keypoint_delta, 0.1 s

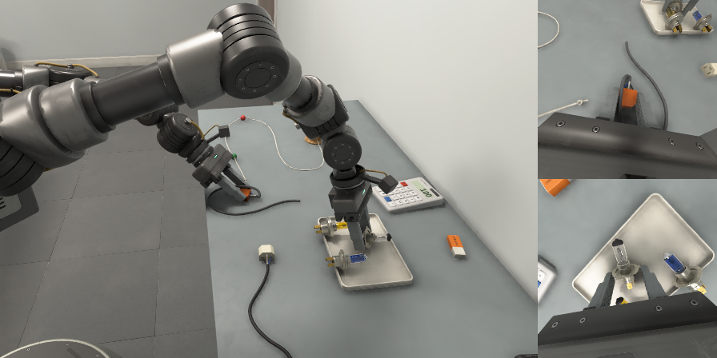R 198 591 694, 29 95 -14, -42 0 -91, 47. L -60 599 867, 73 65 -20, -27 0 -96, 29. Camera 616, 0 54 84, 100 -1 0

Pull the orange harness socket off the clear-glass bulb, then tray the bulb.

R500500500503500506498500494 L500500500492501471509501529
